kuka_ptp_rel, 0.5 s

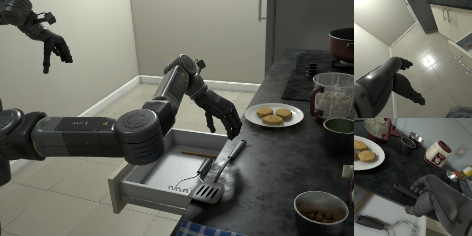R joints 123 84 -103 93 53 -99 98, 441 -635 203, 13 -3 -99, -5 -100 2, 49, tips 15 14 124, 21 79 126, 4 79 126, -13 79 122, -28 81 109. L joints 137 7 -83 95 -90 97 -92, 431 -72 375, 0 0 -100, -100 0 0, 96, tips 15 12 123, 21 -106 124, 4 -106 125, -13 -107 122, -28 -104 102. Torso joints 175. Camera -507 -927 715, 82 38 -42, 39 -92 -7

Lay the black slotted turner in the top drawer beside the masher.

R: PTP_REL {A1 -1.52, A2 2.82, A3 0.55, A4 -3.58, A5 -0.20, A6 3.49, A7 -4.10}
R: GRIP(49.1)
L: PTP_REL {A1 -0.02, A2 0.06, A3 0.00, A4 0.04, A5 -0.01, A6 -0.01, A7 -0.02}
